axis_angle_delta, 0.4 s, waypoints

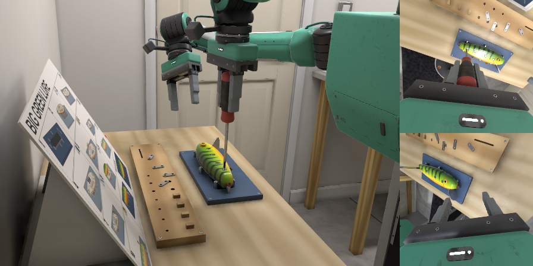R 514 -240 111, 0 49 -87, 50 -75 -43, 70. L 488 21 181, 0 0 -100, 21 -98 0, 29. Base. Camera 747 725 387, -26 -90 -34, -96 27 3

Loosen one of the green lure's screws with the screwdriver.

right position: -0.1 0.0 0.0
left position: 0.2 -0.1 0.0; rotation: 0.00 0.00 -1.00 55.2; gripper: 1.9
base: 0.0 0.0 0.0
